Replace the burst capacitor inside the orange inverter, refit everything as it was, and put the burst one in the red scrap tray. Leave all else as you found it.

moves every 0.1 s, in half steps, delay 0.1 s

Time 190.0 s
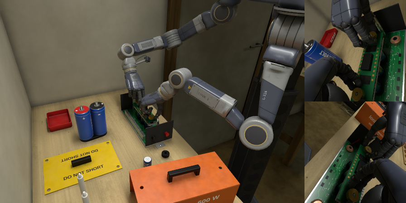C531 R486626466500600501534501406022t515529624i524565624m506566625r490543556l478542551e532571537 L502626434500600499587500451025t517472624i523433626m506433625r490460566l479461559e581597372

R502500498500608500500e579540531 L502500496502608498500
R504498500500602502500 L500498498502604498500
R504498500500600502500 L500498500502602498500
R502498498498600502500 L502496500502602500500
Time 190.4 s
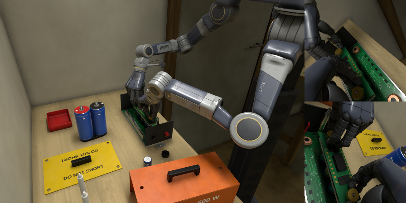C531 R486626466500600501448501415021t515528624i524564624m506566625r490543556l478542551e553583543 L502626433500600499515499401027t515474624i523433626m506433625r490460566l479461559e560580360

R502498498500602502500 L502496500502602500500
R502498500502608500500 L502498500500606500500
R500500500502606500500t501502499 L500498500500604500500
R502502502502568502500 L500498500500566500500
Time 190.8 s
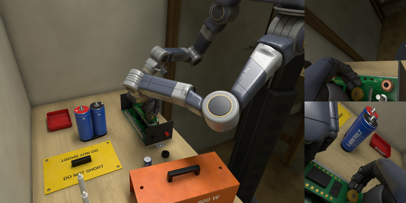C531 R486626465501600500403500477022t515528624i524564624m506566625r490543556l478542551e561596527 L502626433500600500440499420027t515474624i523433626m506433625r490460566l479461559e542570371

L502498502500524500500
hold
Rt500503500
R502500500t499498501i500499501m500498501r500497510l501497509 Lt500496500i500504500m500504500
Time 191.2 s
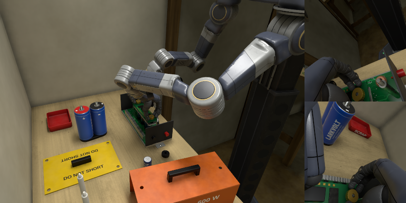C531 R486626465500600500400500497021t516528623i524564624m506566625r490543556l478542551e562597524 L502626433500600500425500434027t515474624i523433626m506433625r490460566l479461559e540568373

Rt500514497i499495499m500494498r500497509l501498507 Lt500493498i500504499m500503499
Rt502526491i498489497m500488495r500499503l500499503 Lt502476492i499512496m499510496r500500498l500500498
Ri498490496r500500497l501500497 Lt503470488i498514495m499513494r500500497
R502500502500492500500t502525490i498490496l501501498 L502498500500492500500t504467485i498516494m499515493l501500497
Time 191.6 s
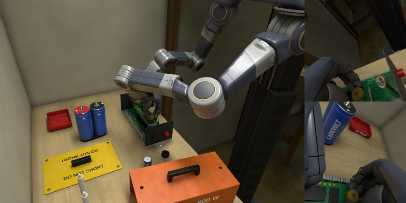C531 R486626465500600501400500497017t516531624i523562624m506563624r490541563l479539557e561597524 L502626433500600499425500434017t516469623i524437625m506436624r490460565l479461558e540568373

R500500502500452498500t502528489i498487496m499486495r500500497l501501498e496484541 L502498500500450500500t504466484i497517494m500515493r500500497e533520461
R500500502500408498500r500501497l500500498 L504498502500408502500t503468485r500500497l501499498
R502500502500392500500l500500498e464442590 L504498502502394502500t503471488i497515495m500514495l500500498
R502500502500394500500t500526490i499489496m501489495r500501497l500500498 L502498500502396500500t503475490i499512496m500511496r500500497l500500498
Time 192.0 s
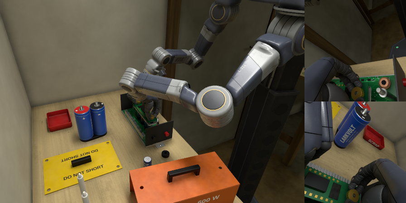C531 R486626465501600501412501453015t518531624i523561625m505562624r490541559l479540554e558590537 L502626433499600499463499407016t515468623i523438625m506436624r491460561l479460555e552576363

R502502502498400498500t498519494i499493498m501492497l500501498 L500498500500398500500t503480493i499509497m500509497l500500498e582546472
R500502502498402498500t497513496i499496499m501495498e434438528 L500500500500402500500t503486496i499507498m500506498r500500497l500499498
R500500502498400498500t497508498i499498500m500497499r499501499l500501499 L500500500500402500500t502492498i499504499m500504499l500499498
R500500500500396498500t497505498i500499499m500498499l500501499 L500500500500398500500t501494498i499503499m500502499r499499498
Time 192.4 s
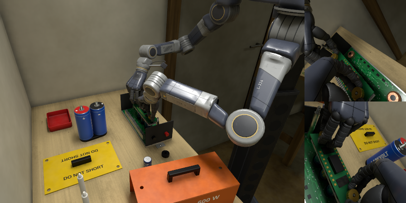C531 R486626466500600501469501405017t517531624i524562625m506563625r490542556l478541551e544576545 L502626433500600500538500407017t515468624i524437625m506436625r491460558l479460553e570587360

R500502500500394498500t497503499i500499499l500501500 L500500500500394500500t501494498l500499499
R500500500498392498500r500500501l500500501 L500498498500394500500t501492498m500504499
R500500498498392498500t499510498i499496500m500495499r500500502 L500498498498394500500t502486496i499506498m500506498r500498499
R502498498498392498500t501518495i498491498m500491497l501499501e422452417 L500500498498390500500t503478492i498510497m499510496
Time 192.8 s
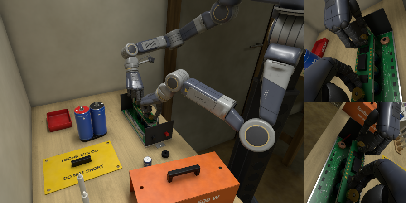C531 R486626466500600501547501412018t514530624i524563625m506564625r490542557l478542552e526567533 L502626433501600501592500462018t515470624i524437625m506436625r490459557l478459551e582598374

R504498500500390500500t502521493i498489497m500490497r500501500l501500500 L502500498498388500500m499509496
R504500498500386500500t502519494i499491497m500492497r500501499 L502500496498386500500t504478493e424486545
R502498498500388498500t501510497i499496499m500496499r500501498l500501498 L500500496498388500500t503480493m500508497
R502498498500424498500t501507498i499498499m500498499 L500498496498422502500t503481494m500507498
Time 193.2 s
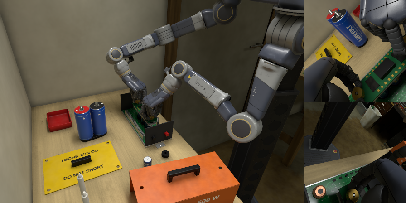C531 R486626466500600500594500466016t515531624i524562625m506562625r490543557l478541552e516560518 L502626433500600501594499534017t515469624i523437625m506437624r490457556l478459551e574598383

R504498500500470500500t500505498i499499499m500499499l500500499 L502498498498468500500t502482494i499508497m500505498
Rt499503499i500499499r500500501l501499501 Lt502484495i499507498m500505498
Rt499504499i500498500m500499500r500499502l501499502 Lt501486496i499506498m500504498
Rt500507498i500497499m500498499 Lt501488497i499505499m500503499
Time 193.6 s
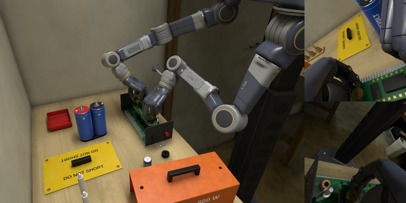C531 R486626466501600500600499500019t515529624i524563625m506563625r490543557l478541551e513557510 L502626434500600500577500564017t515469624i524438625m506437624r490457556l478459551e567596388

R502498500500504500500t500503500i500499500m500499500r500500499l500501500 L502498496500504500500t500495499i500502500m500502500
R502500500500510500500t500499500i500501500m500501500l500500499 L502498496500510500500t500500499i500499500m500499500
R504500500500544502500t500498500i500502500m500502500l500500499e507506533 L502500496500544500500t500501500i500498500m500498500
R504500500502588502500t500498500i500503500m500502500l500500499 L502502498500588498500t500502500i500497500m500497500e564518452
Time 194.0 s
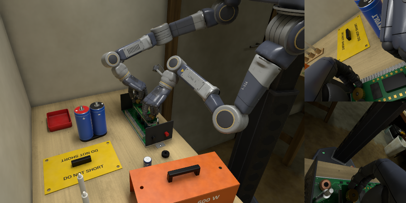C531 R486626465501600500600499492020t515528624i524564625m506564625r490543557l478541551e514558513 L502626433500600500581500558020t516472624i524437625m506437625r490457556l478459551e570597386

R504498500500608502500 L504500500500610500500i500498500m500498500
R502498498500610502500i500501500 L504498502500614502500e562508454
R502498500500610500500t500499500m500501500r500500503l501498502e568544586 L502498502500612502500r500501502l500501502
R502498500498610500500i500501500m500502500l501497503 L502498500500612500500m500499500
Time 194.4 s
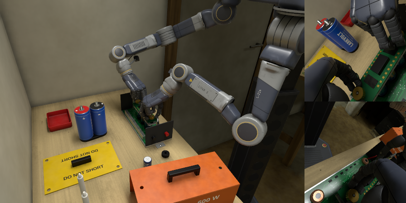C531 R486626465500600502564501423024t515527624i524566625m506566625r490543556l478541551e526567533 L502626433500600499598499482024t516473624i524434625m506434625r490457556l478459551e582598375

R502498500500608502500r500499503l501499505e582542567 L502500500502610500500i500499500
R502500498500606500500r500497504l500500503 L502500498502608500500t499501500r500500502l500500502
R504500498500604500500r500498504l500500502 L502498498502604500500m500499500
R504498498500600502500r500498503l500500502e564534520 L502496500502600500500i500499500m500499501r500501506l501502503
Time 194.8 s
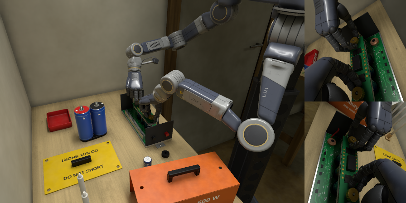C531 R486626466501600501487501401026t515527624i524567625m506567625r490540561l478539555e544576545 L502626433500600498554499416025t515473624i524433625m506434625r490458559l478460554e570587360

R504496500500596502500r500500502 L502496500502598500500l501502503
R502498500500598500500r500500502l501500502 L500498500502600500500r500501505l501501503
R502500498500600500500 L500498502502600500500
R500498500500606502500r500500502l500500502 L502498500502604500500l500500502
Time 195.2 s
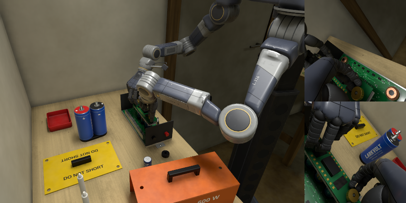C531 R486626465501600501430501429026t515526624i524567625m506567625r490540564l478539557e553583543 L502626433500600499491499400027t515474624i524433625m506433626r490460565l479461557e556578360

R500498500502610502500 L502498500500610500500
R502500502502580502500l500500501 L502496500500580500500
R504502504502536500500 L502498500500532500500
L502500500500506500500
